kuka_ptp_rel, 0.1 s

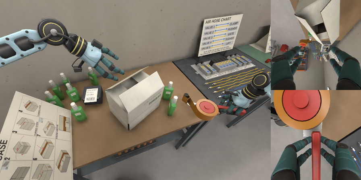R joints 44 67 -49 69 87 -79 10, 478 -469 153, 6 18 -98, 97 -26 1, 15, tips 19 -15 131, 19 17 131, -19 17 131, -19 -15 130. L joints 98 54 -89 103 -64 55 62, 511 90 401, 21 -68 -70, 95 30 0, 79, tips 18 48 131, 19 -48 131, -19 -48 131, -19 47 131. Torso joints 866. Base. Head 0 49. Camera 122 13 704, 66 -1 -75, 0 -100 1

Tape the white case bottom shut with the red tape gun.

R: PTP_REL {A1 -0.57, A2 1.09, A3 0.08, A4 2.33, A5 0.17, A6 0.31, A7 1.38}
R: GRIP(0.4)
L: PTP_REL {A1 -0.06, A2 1.36, A3 0.21, A4 0.99, A5 0.31, A6 0.03, A7 -0.43}
L: GRIP(79.8)
SET_base({forward 0.6, left -0.7, turn_left -0.02})
